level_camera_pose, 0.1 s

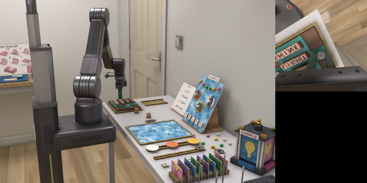R -119 610 1946, 0 100 0, 5 0 100, 23. Base. Camera 653, 0 28 96, 100 1 0
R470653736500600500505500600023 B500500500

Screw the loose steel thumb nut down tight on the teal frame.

R470653736500600500554500584000
